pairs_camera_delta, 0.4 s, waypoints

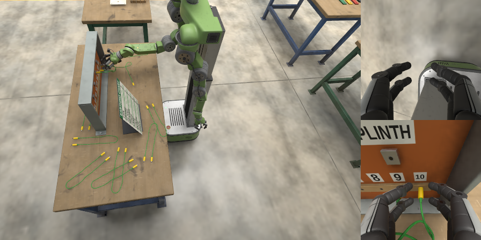R -610 -448 1545, -89 33 30, -16 -86 48, 31, tips 18 -24 146, 18 23 146, -18 25 146, -18 -24 146. L 198 66 1851, 21 54 81, -97 22 10, 40, tips 18 28 147, 18 -28 147, -18 -28 147, -18 28 147. Base. Camera 2112, 8 -49 -87

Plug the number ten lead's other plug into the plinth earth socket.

R: position x=+28 y=-6 z=-1 grip=+3 thumb thumb_x=+0 thumb_y=-1 thumb_z=+0 index index_x=+0 index_y=+1 index_z=+0 middle middle_x=+0 middle_y=+1 middle_z=+0 ring ring_x=+0 ring_y=-1 ring_z=+0 | L: grip=+1 thumb thumb_x=+0 thumb_y=+0 thumb_z=+0 index index_x=+0 index_y=+0 index_z=+0 middle middle_x=+0 middle_y=+0 middle_z=+0 ring ring_x=+0 ring_y=+0 ring_z=+0
